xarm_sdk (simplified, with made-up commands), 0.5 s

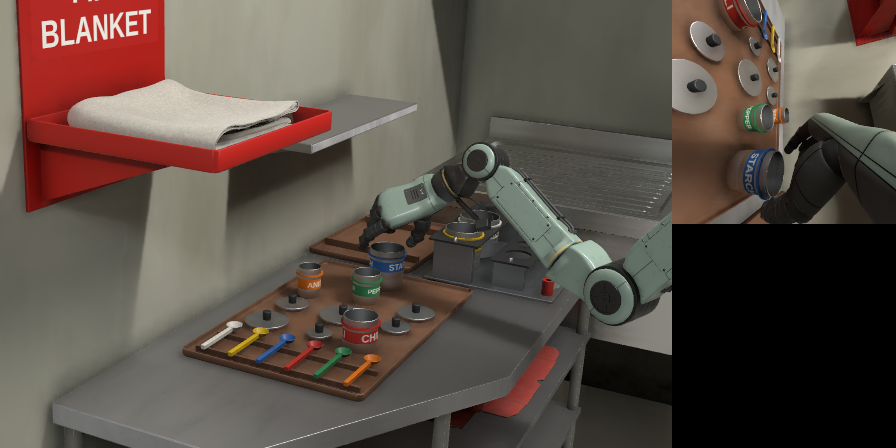R 586 518 99, 61 20 -76, -29 96 1, 54, tips 20 6 149, 20 106 150, 8 52 90, -13 49 80. Base. Camera -1286 713 716, 95 -5 -30, -3 -100 5
arm.set_servo_cartesian([585.8, 518.5, 98.7, 178.9, 40.1, -163.7])
arm.set_gripper_position(400)
arm.move_thumb(19.7, 6.0, 148.6)
arm.move_index(19.5, 106.2, 149.8)
arm.move_middle(7.8, 52.3, 89.6)
arm.move_ring(-13.1, 48.6, 79.6)
base.move(0.0, 0.0, 0.0)

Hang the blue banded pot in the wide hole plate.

arm.set_servo_cartesian([585.4, 518.1, 90.6, 178.8, 40.2, -163.8])
arm.set_gripper_position(368)
arm.move_thumb(19.7, 10.5, 148.6)
arm.move_index(19.5, 102.2, 149.8)
arm.move_middle(7.8, 52.4, 89.1)
arm.move_ring(-13.5, 48.6, 80.5)
base.move(-0.2, 0.0, 0.0)
